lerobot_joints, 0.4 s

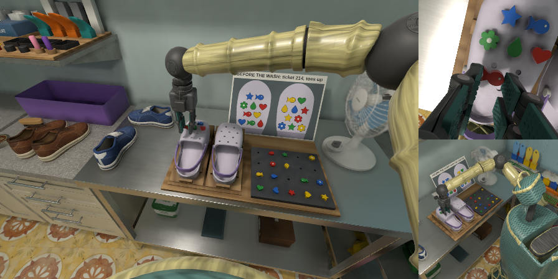R joints 115 -5 76 89 -64 -76 -106, 599 323 186, 0 0 -100, 23 -97 0, 24. Torso joints 659. Base. Camera 127 33 614, 68 29 -67, 39 -92 0
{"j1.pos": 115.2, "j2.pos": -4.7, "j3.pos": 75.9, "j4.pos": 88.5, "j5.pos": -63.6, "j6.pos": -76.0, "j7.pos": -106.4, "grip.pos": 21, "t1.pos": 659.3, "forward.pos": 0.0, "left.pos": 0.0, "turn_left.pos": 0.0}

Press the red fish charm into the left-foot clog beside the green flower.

{"j1.pos": 114.3, "j2.pos": -4.8, "j3.pos": 74.6, "j4.pos": 88.7, "j5.pos": -64.3, "j6.pos": -74.6, "j7.pos": -106.4, "grip.pos": 16, "t1.pos": 659.3, "forward.pos": -0.1, "left.pos": 0.0, "turn_left.pos": 0.0}
